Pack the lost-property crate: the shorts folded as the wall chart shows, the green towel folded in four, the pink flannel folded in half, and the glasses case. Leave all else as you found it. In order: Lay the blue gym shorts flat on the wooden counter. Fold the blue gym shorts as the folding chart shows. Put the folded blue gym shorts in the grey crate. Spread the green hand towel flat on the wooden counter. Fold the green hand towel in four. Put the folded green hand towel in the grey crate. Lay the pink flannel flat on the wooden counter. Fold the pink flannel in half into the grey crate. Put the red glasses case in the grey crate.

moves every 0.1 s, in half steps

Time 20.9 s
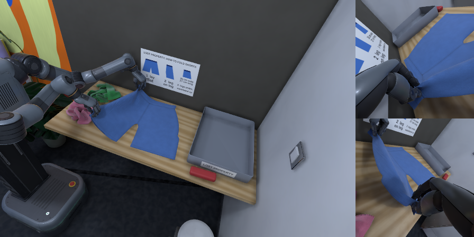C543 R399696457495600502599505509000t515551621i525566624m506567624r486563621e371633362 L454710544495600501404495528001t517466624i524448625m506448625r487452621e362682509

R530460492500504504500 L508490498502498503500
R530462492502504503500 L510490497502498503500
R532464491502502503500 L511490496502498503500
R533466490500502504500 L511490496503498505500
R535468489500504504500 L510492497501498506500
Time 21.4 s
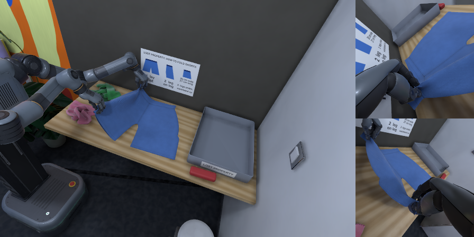C543 R408685454490599503599509506000t515551621i525566624m506567624r486563621e371630360 L457707543491600503404490526001t517466624i524448625m506448625r487452621e365680509

R538468489500504504500 L511490498502498503500
R542470489502504503500 L512490497502496503500
R542472489502504503500 L512492497502496503500
R545474485500504504500e499484503 L514492496502498503500
R546474487500504504500 L514492496502498503500
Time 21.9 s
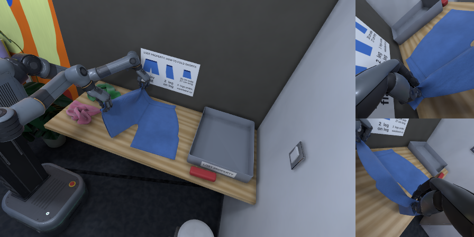C543 R419677451486599504599514503000t515551621i525566624m506567624r486563621e371627361 L460705543487599504404486524001t517466624i524448625m506448625r487452621e369677509

R544478488502504503500 L512492497502498503500
R538484489502502503500 L511494498502498503500
R529486490 L509496499
R519490493500502500500 L506496499501500502500
R510496497500502500500 L502498499
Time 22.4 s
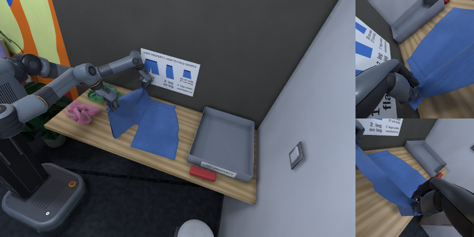C543 R428673449484599505599516501000t515551621i525566624m506567624r486563621e371626363 L463704542484599505404484522001t517466624i524448625m506448625r487452621e372674509

R502498499 L500498500
hold
hold
hold
hold
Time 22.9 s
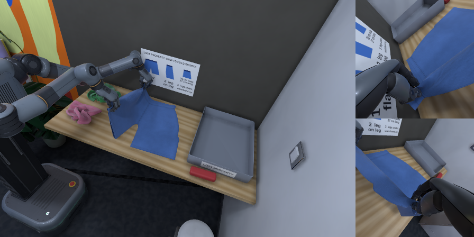C543 R429673449484599505599516500000t515551621i525566624m506567624r486563621e371626363 L463704542484599505404483522001t517466624i524448625m506448625r487452621e372674509

hold
hold
B506500500
B518500500
B534500500
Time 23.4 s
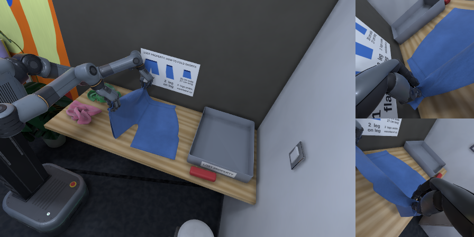C543 R430672448484599505599516500000t515551621i525566624m506567624r486563621e374626362 L465703542485599505404484522001t517466624i524448625m506448625r487452621e375674508

B546500500
B553500500
B553500500
B547500500
B536500500
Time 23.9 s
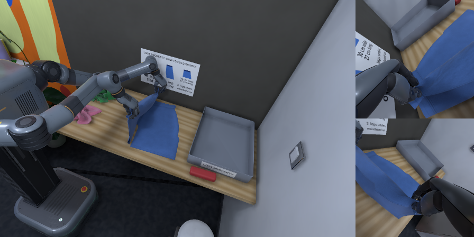C543 R457674439483598505599517500000t515551621i525566624m506567624r486563621e398626353 L492704532484599505404483522001t517466624i524448625m506448625r487452621e400674499

B521500500
hold
hold
hold
hold
